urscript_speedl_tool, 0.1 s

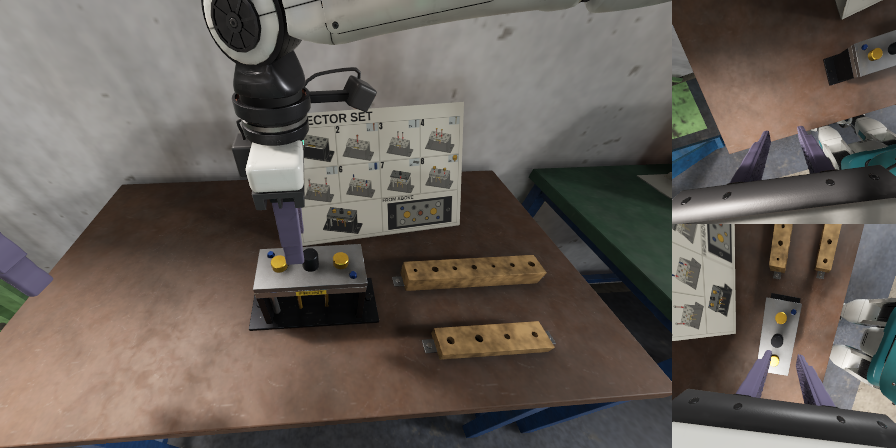R -59 289 257, 0 100 1, 9 1 -100, 46. L -357 248 165, 0 100 0, 100 0 -9, 50. Base. Camera 507, 0 71 71, 100 0 0

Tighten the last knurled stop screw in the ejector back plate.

speedl(in_tool([0.170, 0.119, -0.063, -0.01, 0.03, -0.65]), a=5) # right
rq_move(97) # right
speedl(in_tool([0.000, 0.000, 0.000, 0.00, 0.00, 0.00]), a=5) # left
rq_move(154) # left
set_base([0.000, 0.000, 0.00])
